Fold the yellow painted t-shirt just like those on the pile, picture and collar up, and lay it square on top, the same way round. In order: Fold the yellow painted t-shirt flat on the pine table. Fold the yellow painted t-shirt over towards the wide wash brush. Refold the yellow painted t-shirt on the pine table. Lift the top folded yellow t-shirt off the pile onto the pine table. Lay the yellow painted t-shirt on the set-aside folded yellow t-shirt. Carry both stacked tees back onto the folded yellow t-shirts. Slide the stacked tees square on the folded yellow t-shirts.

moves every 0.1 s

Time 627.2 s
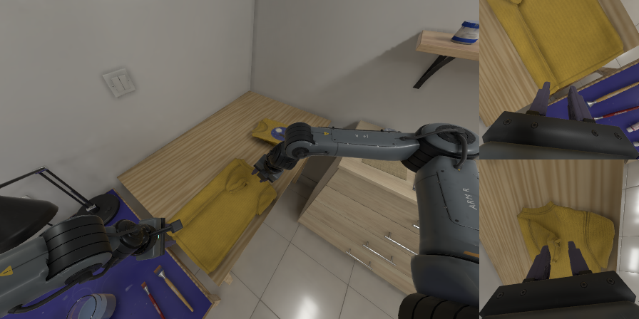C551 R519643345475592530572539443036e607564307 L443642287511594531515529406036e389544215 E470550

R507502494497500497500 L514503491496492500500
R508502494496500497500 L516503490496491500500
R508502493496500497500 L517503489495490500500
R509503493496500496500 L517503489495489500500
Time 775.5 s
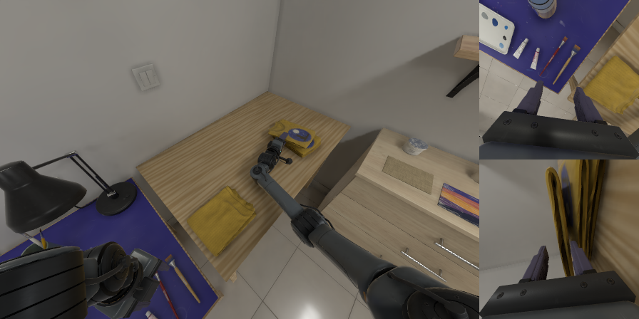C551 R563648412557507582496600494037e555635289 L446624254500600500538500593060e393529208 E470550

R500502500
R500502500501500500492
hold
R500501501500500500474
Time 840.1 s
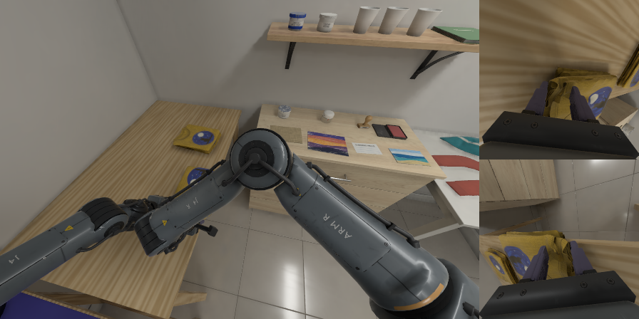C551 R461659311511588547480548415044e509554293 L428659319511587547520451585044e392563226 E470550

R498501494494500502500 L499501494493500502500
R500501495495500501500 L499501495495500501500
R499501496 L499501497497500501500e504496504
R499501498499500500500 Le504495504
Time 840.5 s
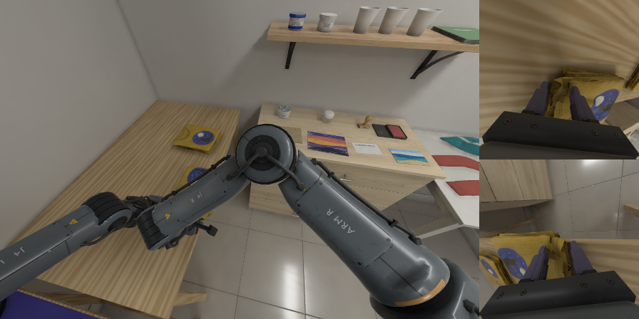C551 R461660309510590542479543412044e511554295 L427660317509590542521457588044e394561228 E470550

hold
R500500501 L500500499
hold
hold
hold
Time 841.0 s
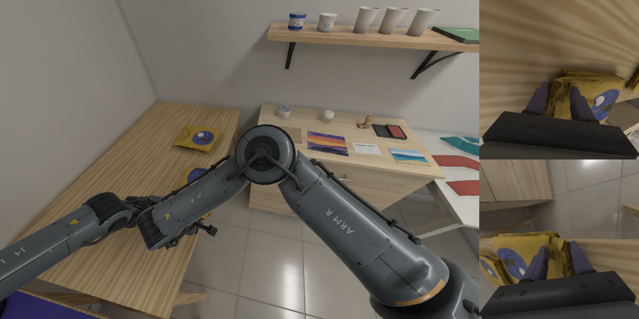C551 R461660309510591541479542412044e511554295 L427660317509591541521458588044e394560229 E470550

R499502500499500500500 L501502500499500500500
R498504499498500500500 L502504499498500500500
R498505497498500501500 L501505497497500500500
R499504495498500501500 L499505495
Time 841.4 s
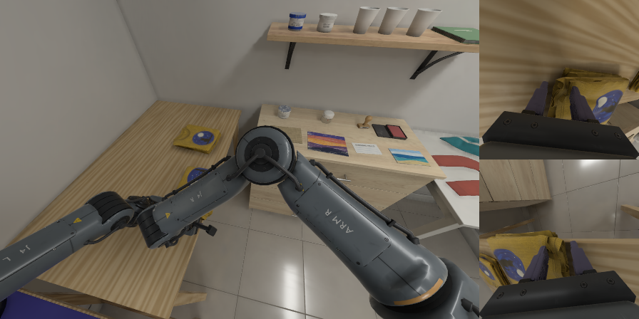C551 R460661309509591539479540411044e511555296 L428661316509592539521460589044e395561230 E470550

R499503493497500500500e499500499 L499503493498500501500
R498502492497500500500e499498498 L498502492498500501500
R498501492498500501500 L498501492498500500500
R499500492498500501500 L498500492497500500500
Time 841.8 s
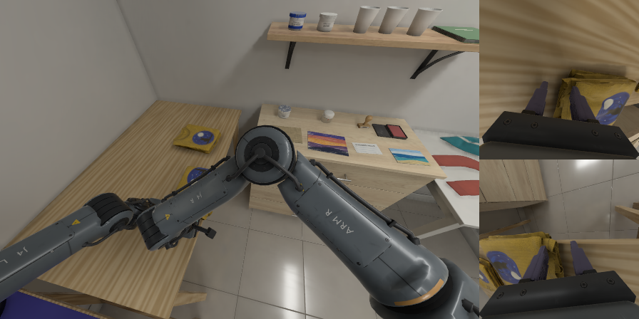C551 R459662306508593536479537410044e511555296 L427662313509593536521463590044e394560229 E470550

R499500492498500500500 L499499493
R498500493498500500500 L499500493498500501500
R498500492 L497500492
R499499492499500500500 L498498492
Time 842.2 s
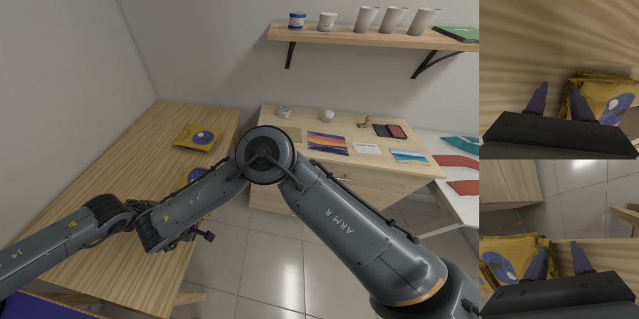C551 R458662302508594534479535409044e511555295 L426662310508594533522466591044e394559228 E470550

R498498492499500500500 L498497492499500500500
R498496492498500501500 L499496492498500500500
R499492494498500501500 L499494493498500500500
R499489495498500500500 L499490495497500501500
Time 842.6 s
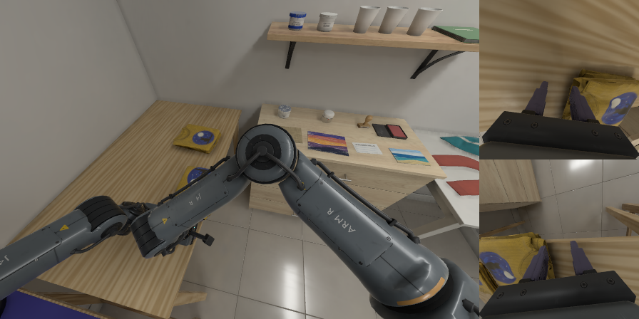C551 R458660299507595531478532408044e511554296 L426660306507595532522468592044e392557226 E470550

R498484496497500500500 L499483496496500501500
R499478498496500501500 L499477498496500501500
R500473500495500501500 L500473500496500501500e507481502
R501470502495500501500e512474500 L501470502495500501500e509479503
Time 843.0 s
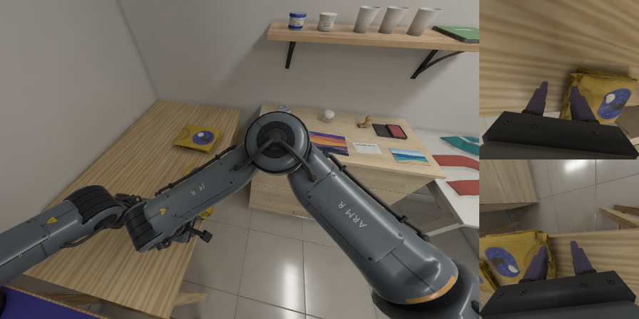C551 R457651298506596526478526406044e515548297 L425650305506596526522473594044e394551226 E470550

R501470503495500501500e512470497 L501470503495500501500e510481504
R501472504496500501500e512478498 L501473503496500501500e510483505
R500483502 L501484502497500500500
R500495500499500500500 L500495501
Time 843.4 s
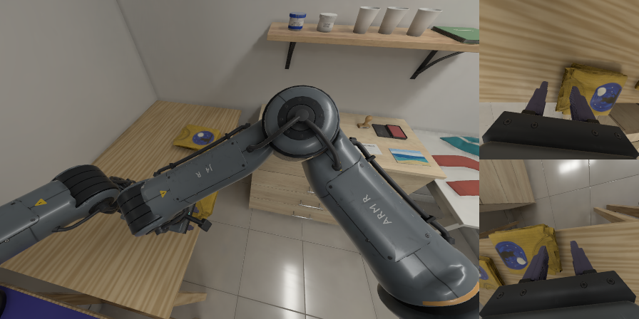C551 R458639299504598521478521405044e520539296 L426640306505598520522479595044e398544227 E470550

L500500500500500500500
L500500500
R501500501500500500540 L500500500500500500516
R501500502501498500500 L499499498
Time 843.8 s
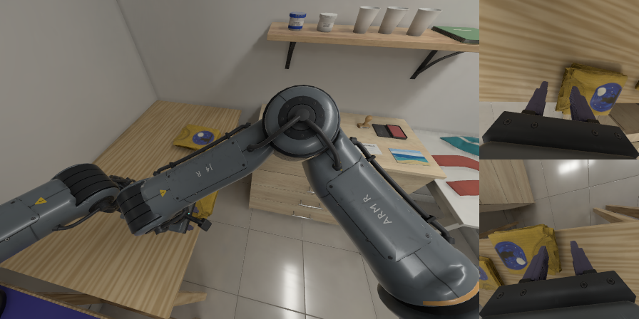C551 R458639299504598520478521405044e520539297 L426639306505598520522479595044e398544227 E470550

R501499503501497501500 L499498497
R500498503501496501500 L499498496499500500500
R501498504501496501500 L499498496
R501498504501496501500 L499497495499500501500
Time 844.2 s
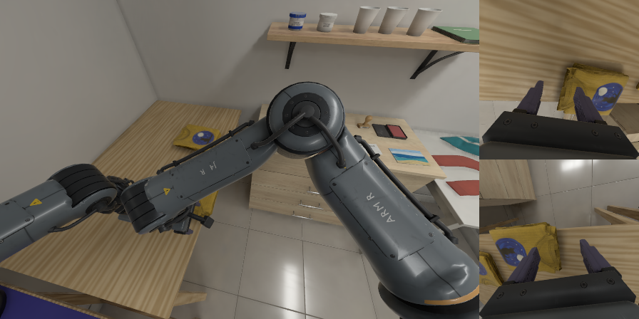C551 R458639300502598522482522404079e521538297 L425639305505598519522480595060e397543226 E470550

R501498504501496501500 L499497495
R501498504501495501500 L499497495498500500500
R501498504501495502500 L499497494
R501498505501495502500 L499497494499500500500
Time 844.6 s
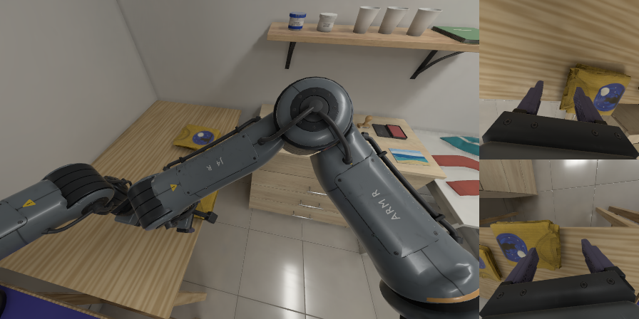C551 R459638302498597524489523403084e524537298 L424637302504598517522482596060e397542225 E470550

R501498505501495501500 L499497494499500500500
R501498505501495501500 L499497493499500500500
R502498505502495502500 L499497493498500501500
R502498505502495502500 L500497493
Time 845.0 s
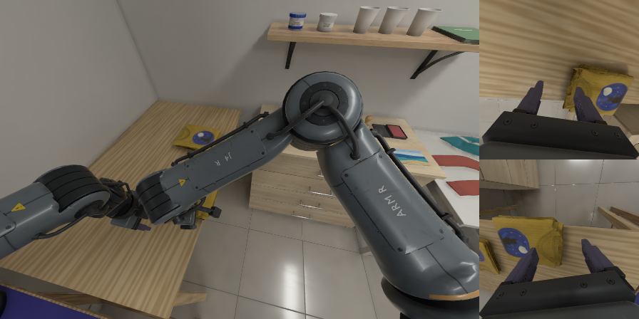C551 R459637304495597525496525403084e527536300 L424636300504599516522484596060e396541223 E470550

R502498505501494502500 L500497493499500500500
R502498506501494502500 L499497492498500500500
R502499506502494501500 L500496491
R502499507502494502500 L500496491499500500500
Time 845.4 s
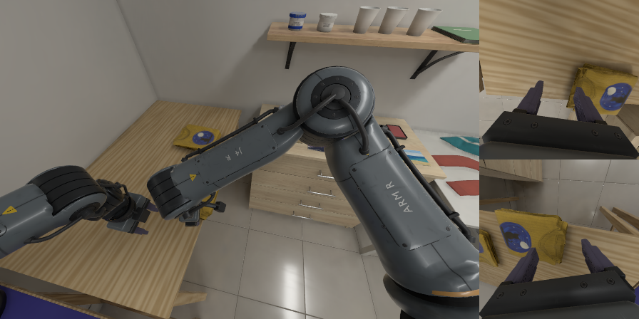C551 R460636307490596527505528404084e531535301 L424634296503599513523486596060e395540221 E470550

R502498507502494502500 L499497490498500500500
R503498507503493503500e511494502 L500497490498500501500
R503499507505491504500 L501497490498501501500
R504500507506490505500 L502496489498501500500
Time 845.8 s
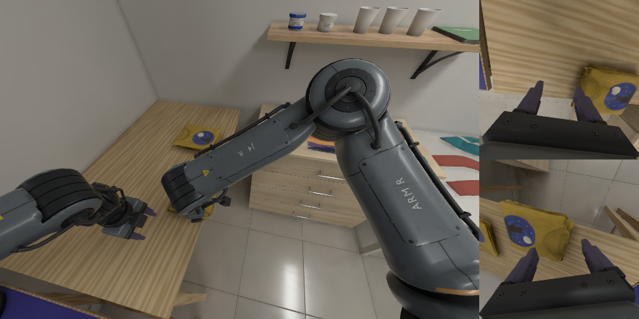C551 R461636310482594530514533407084e536533302 L424633291502599511523489597060e395538219 E470550

R504499508507491506500 L502496488498501500500
R504499508507491505500 L501496488497501501500
R504500508507490505500 L501497487497501501500
R504500508507490506500 L502497487498501500500
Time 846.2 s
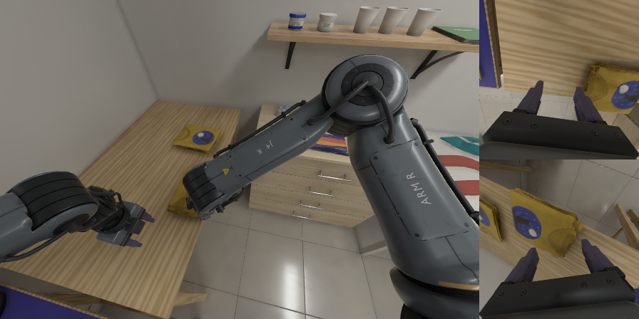C551 R463636314470588537525544414084e543533305 L424631286501600507525493597060e394537217 E470550

R505500508507490506500 L503497487498501500500e500494495
R505501508507490505500 L503497487497501501500
R505501509507490505500e526510511 L504497488497501501500
R505502509507489506500e531519514 L504497488498501500500
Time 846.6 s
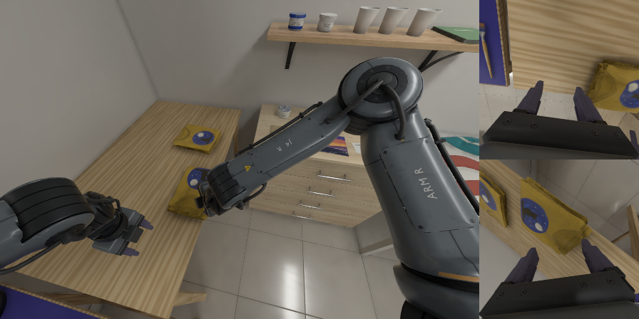C551 R465636317458582540532554423084e553536309 L425630281501600504526496596060e394535215 E470550

R505501509507489506500e534523514 L504497487498501500500
R506502508507490506500e537527513 L504497488497501501500
R506502508507490506500e539530511 L504497489
R507503508507491506500e539531508 L505497489499501500500
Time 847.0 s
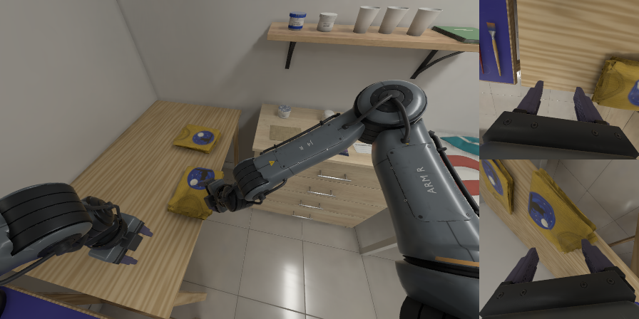C551 R468636321444572541539567437084e569547314 L427628275500600501528499596060e393533213 E470550

R506503507508492507500e540531505 L505498488499501500500
R506504506508492508500e540534502 L506498489499501500500
R507504507507492507500e538535499 L506498491500502500500
R507504507507492507500e535532496 L506498491
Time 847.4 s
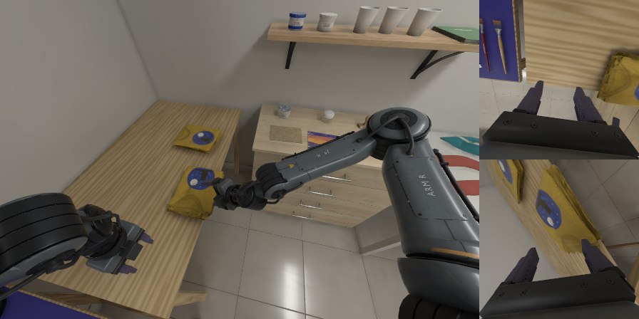C551 R471638324432561541539577450084e586561315 L430627270500600500530500595060e393532211 E470550

R506504507507493508500e530526494 L506498491500501500500
R507505506507493508500e527526493 L506498492500502500500
R507505506508492507500e524526492 L506498492e501498499
R506505506508493507500e519520492 L506499493500501500500
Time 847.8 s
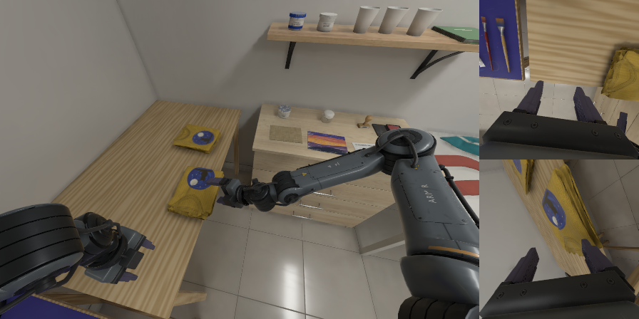C551 R474640327421548539535586464084e598573311 L432626266500600500532500595060e392531209 E470550

R506506506507493507500e513516494 L506499494500501500500
R506506505507493507500e513518493 L506499494
R506507504507493507500e512519493 L506499494499501500500
R506507504507493507500e509516494 L506499494499502500500
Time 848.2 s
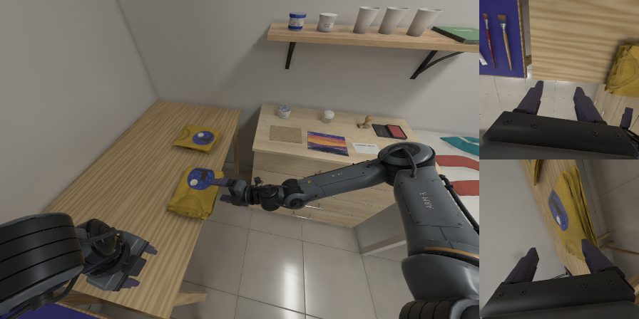C551 R476643329414537535530592475084e603581308 L435626264500600500533500595060e392531209 E470550

R505507504506494506500 L505499494
R504507504504496505500 L505499495500501499500
R504508503503497505500 L505499495
R504509502503498505500 L505499495500501500500
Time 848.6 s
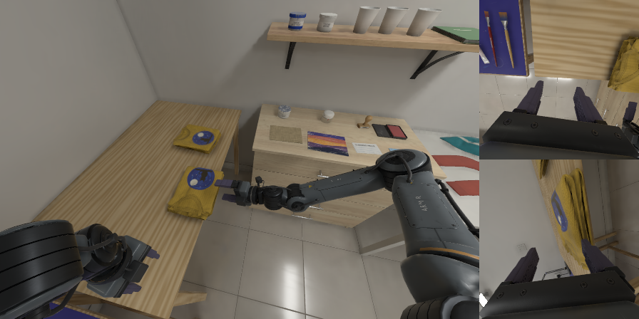C551 R479646331408526530523596486084e605585307 L437626261500600500535500594060e392531208 E470550

R504509502502498504500 L505500496
R503509502502498504500 L504500496
R503509502502498504500 L504499496
R502509501502498503500 L504499496
